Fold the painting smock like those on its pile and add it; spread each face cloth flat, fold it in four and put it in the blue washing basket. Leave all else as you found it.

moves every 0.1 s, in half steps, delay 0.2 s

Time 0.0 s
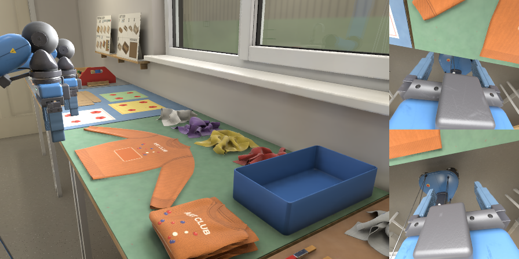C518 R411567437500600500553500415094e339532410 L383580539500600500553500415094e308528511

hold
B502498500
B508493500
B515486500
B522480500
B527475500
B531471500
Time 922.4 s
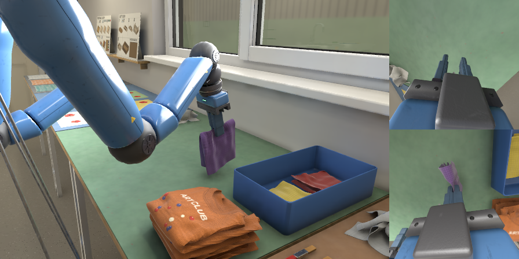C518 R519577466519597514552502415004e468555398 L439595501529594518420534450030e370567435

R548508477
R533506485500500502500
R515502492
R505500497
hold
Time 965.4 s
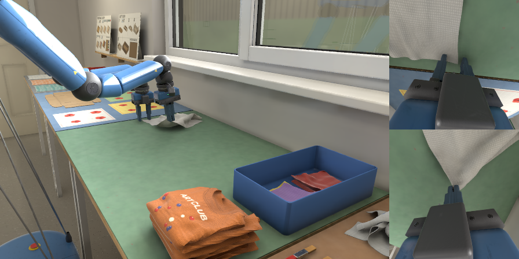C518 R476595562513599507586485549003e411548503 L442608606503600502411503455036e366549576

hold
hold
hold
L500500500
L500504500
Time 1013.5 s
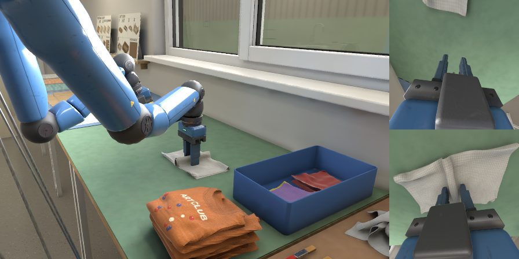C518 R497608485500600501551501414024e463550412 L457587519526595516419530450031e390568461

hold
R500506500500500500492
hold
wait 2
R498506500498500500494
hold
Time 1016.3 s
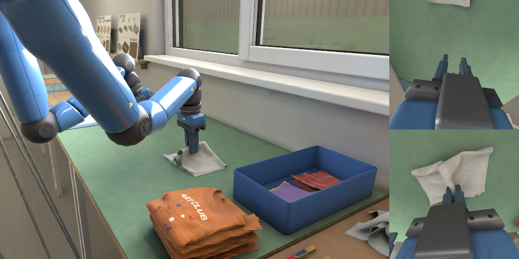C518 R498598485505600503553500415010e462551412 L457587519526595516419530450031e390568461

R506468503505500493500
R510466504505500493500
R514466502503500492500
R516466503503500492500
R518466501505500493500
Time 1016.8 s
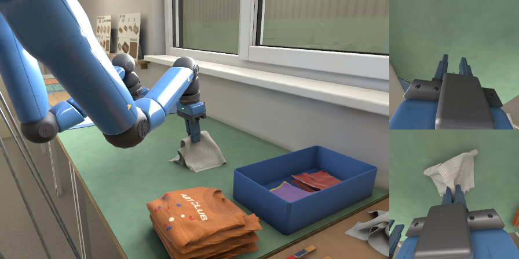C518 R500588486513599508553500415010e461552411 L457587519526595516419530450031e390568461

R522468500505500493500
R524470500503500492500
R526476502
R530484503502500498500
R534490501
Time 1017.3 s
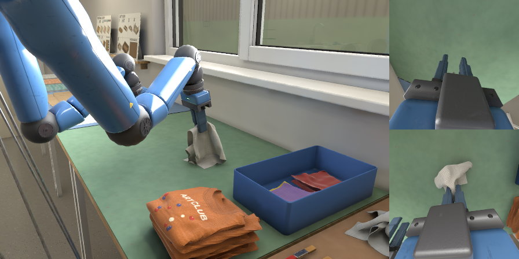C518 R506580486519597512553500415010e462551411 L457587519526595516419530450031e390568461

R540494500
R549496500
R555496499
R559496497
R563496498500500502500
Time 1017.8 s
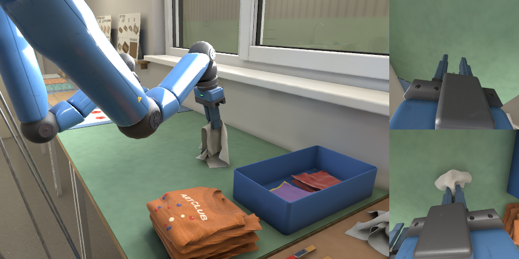C518 R518577486520597512553500415010e468548413 L457587519526595516419530450031e390568461

R565498496
R566498494
R562498492502500500500
R556498491
R555500489502500500500
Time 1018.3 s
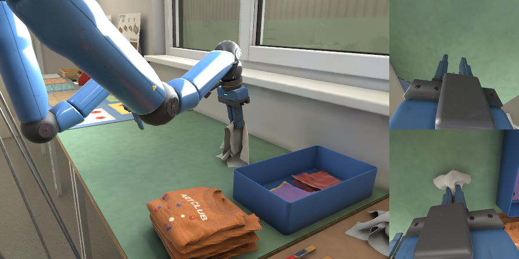C518 R535577485518598512553501415010e478541416 L457587519526595516419530450031e390568461

R557500485502500500500
R558504481502500500500
R558506481502500500500
R554508480504500503500
R548504481
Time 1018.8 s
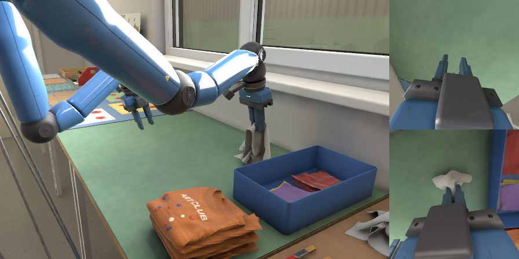C518 R551578481517598514553503415010e487535415 L457587519526595516419530450031e390568461

R535504485
R522502489
R511500496
hold
hold
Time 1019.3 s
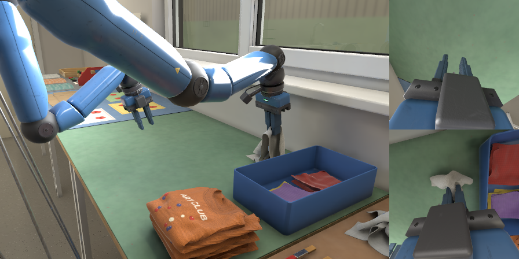C518 R562579477516598515553505415010e494530414 L457587519526595516419530450031e390568461

hold
hold
hold
R500500498
hold
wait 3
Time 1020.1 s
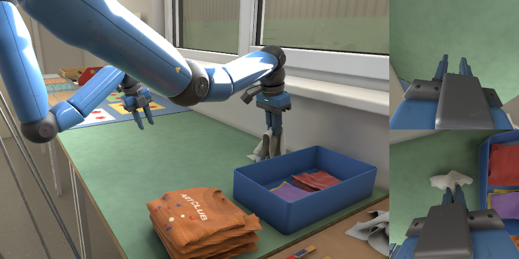C518 R562579477516597515553504415010e494530414 L457587519526595516419530450031e390568461

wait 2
R498492500502500498500
R496484499503500494500
R494474497503500492500
R492464499506500489500
R490456498506500487500
R488456498506500485500
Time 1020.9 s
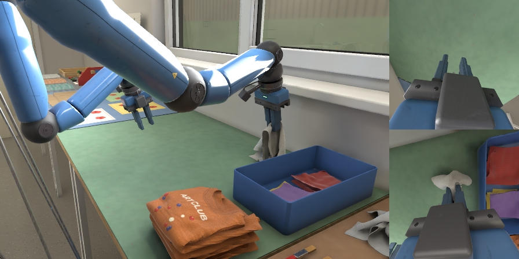C518 R561575477521596518553504415010e492533413 L457587519526595516419530450031e390568461

R486456500506500485500
R486456500506500487500
R484458499506500489500
R480460499504500488500
R474462498504502488500
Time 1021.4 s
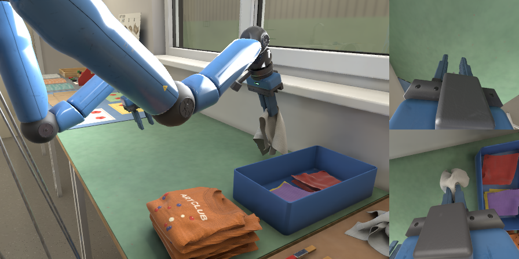C518 R557563477533591524553503416010e487540410 L457587519526595516419530450031e390568461

R470460499506502489500
R465462501506500489500
R464464500504500490500
R462472500504500490500
R460478500506500491500
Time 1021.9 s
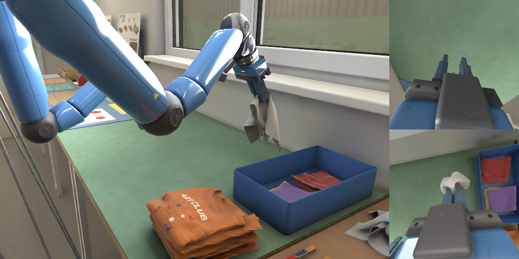C518 R549552477543586528553501415010e480545409 L457587519526595516419530450031e390568461

R458486499503500492500
R454490499503500494500
R450494498503500494500
R445494499503500496500
R443494499503500496500
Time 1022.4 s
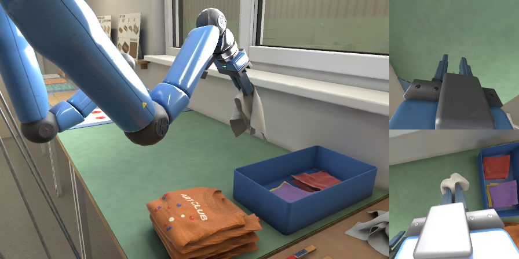C518 R537547476550581531553500415010e473550408 L457587519526595516419530450031e390568461

R441496499503500496500
R441496499503500496500
R442496497503500496500
R446496497503500496500
R448498498503500496500
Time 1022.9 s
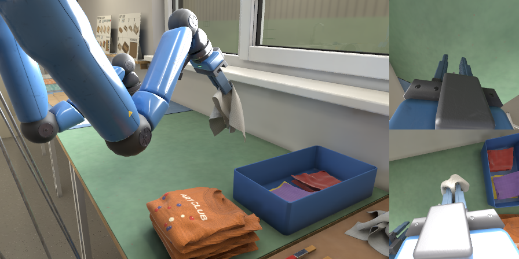C518 R521546476553578533553500415010e463555405 L457587519526595516419530450031e390568461

R448502498503500496500
R448504498503500496500
R448506496501500496500
R448506496501500496500
R452508498503500496500
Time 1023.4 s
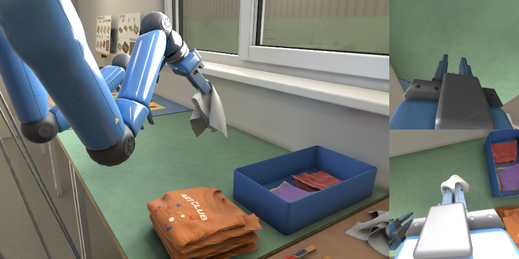C518 R508546475555575535553501415010e455559402 L457587519526595516419530450031e390568461

R458506497
R468506497
R480504499500500498500
R490502500
hold
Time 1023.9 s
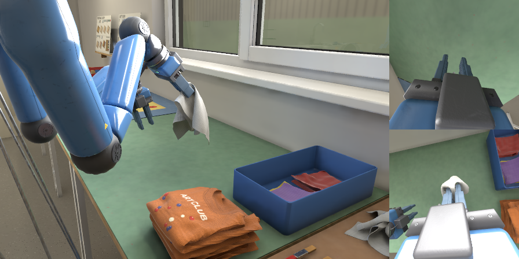C518 R496548474557574536553500415010e448561398 L457587519526595516419530450031e390568461

hold
hold
hold
hold
hold
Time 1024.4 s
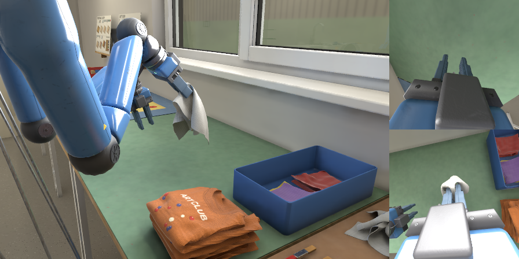C518 R494548474558573536553500415010e448562398 L457587519526595516419530450031e390568461

hold
hold
hold
hold
hold
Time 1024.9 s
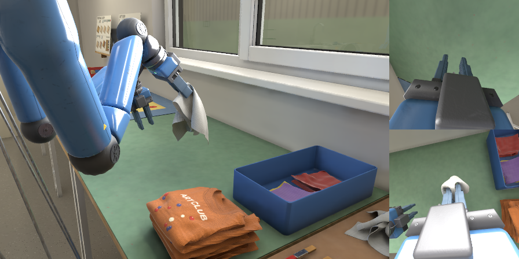C518 R494548474558573536553500415010e448562398 L457587519526595516419530450031e390568461

hold
hold
hold
hold
hold
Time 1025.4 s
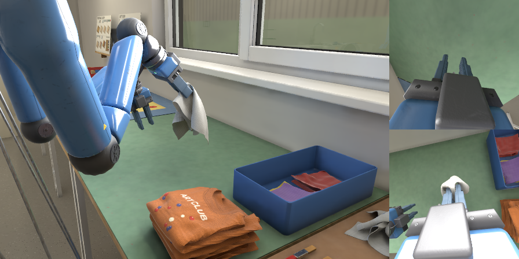C518 R494548474558573536553500415010e448562398 L457587519526595516419530450031e390568461

hold
hold
hold
R502510500499500504500
R506522503497500508500
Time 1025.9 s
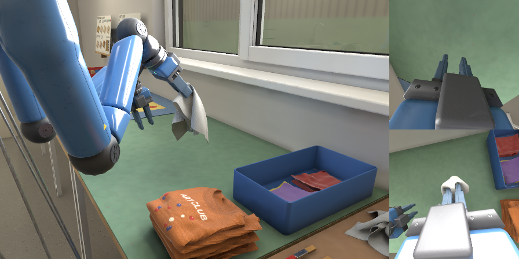C518 R494548474558573536553500415010e448562398 L457587519526595516419530450031e390568461

R508532503494500509500
R509534506494500511500
R515532508494500511500
R518524511494500511500
R524520514494500509500
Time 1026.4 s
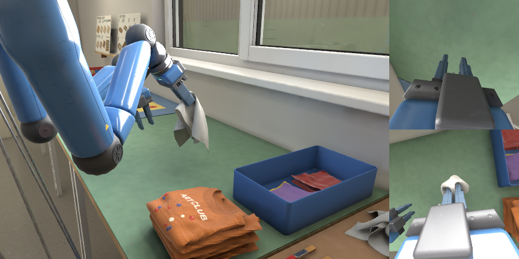C518 R496556476552579533553501415010e449561398 L457587519526595516419530450031e390568461

R529520519495500507500
R531522519494500509500
R531522519494500509500
R530524517494500509500
R530526517494500509500
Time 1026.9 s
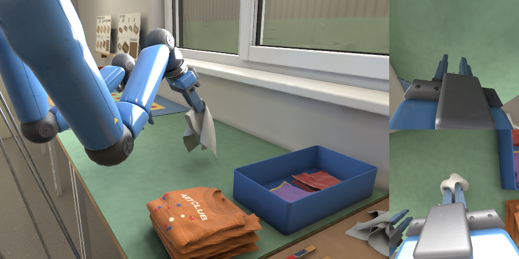C518 R504562480544585528553501415010e454559402 L457587519526595516419530450031e390568461

R529528519494500509500
R531530519494500511500
R531532519494500511500
R531532519494500511500
R529530519494500509500
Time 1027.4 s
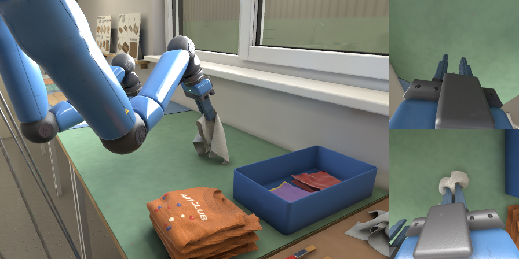C518 R513570486536591523553501415010e460554408 L457587519526595516419530450031e390568461

R531530519494500509500
R531534519492500511500
R533534520492500511500
R535534522494500511500
R533534522494500509500
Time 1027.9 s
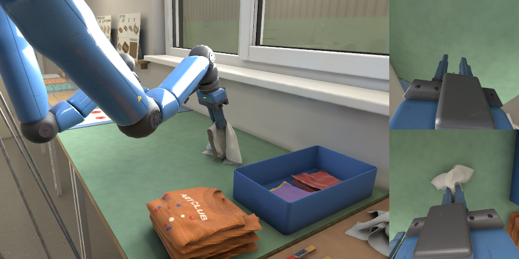C518 R521580491526595516552500415010e468547414 L457587519526595516419530450031e390568461

R526526516497500508500
R516516511499500506500
R508508503
hold
hold
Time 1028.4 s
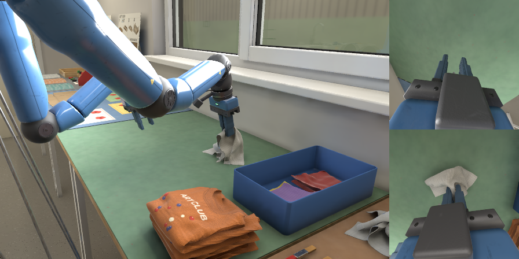C518 R529587496518597512552501415010e475538421 L457587519526595516419530450031e390568461

R500498500
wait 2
R506500503
R511502508502500498500
R518502511505498497500
R524502516505498495500 L500500500500500498503
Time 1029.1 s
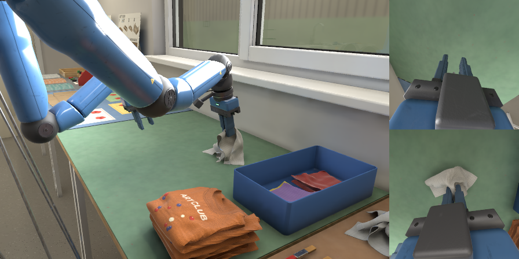C518 R529587496519597513552501415010e476537421 L457587519526595516419530450031e390568461

R529504519507500493500
R533506520509500491500 L502498500500500500500
R533506520509500493500
R531506519509500493500 L502500500
R529510519509498491500
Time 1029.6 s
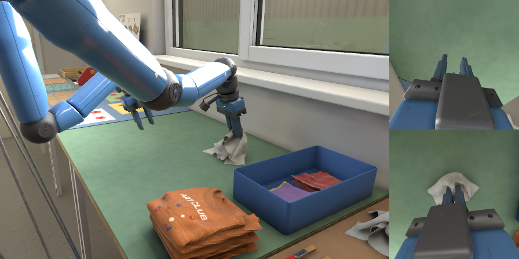C518 R536589500524595518553503415010e479534423 L457587519526595516419531450034e390568461

R530512517509498491500 L502500500
R530516517509500491500
R528518515510500489500 L502498498
R522514512508500491500 L504498499
R515510508505500495508
